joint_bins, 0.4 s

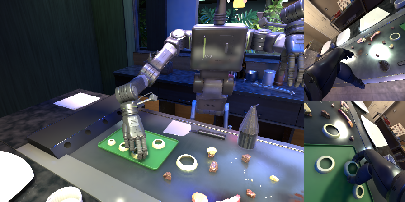R joints 60 21 -30 45 55 -64 -33, 677 -252 836, 0 0 -100, 84 55 0, 53, tips 15 11 125, 24 79 126, 6 80 126, -10 40 66, -22 39 60. L joints 84 48 -54 110 63 -98 50, 504 223 1099, 0 0 -100, -100 0 0, 96, tips 15 12 123, 21 -106 124, 4 -106 125, -13 -107 122, -28 -104 102. Torso joints 289. Base. Camera 1230 -24 1296, -88 -28 -40, -29 96 -3

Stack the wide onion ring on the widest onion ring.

129 129 128 131 128 125 131 100 128 130 127 128 128 128 128 128 127 128 128 125 129 128 125 128 128 128 128 128 128 128 255 128 128 128 128 128 128 128 128 128 128 128 128 128 128 128 128 128 128 128
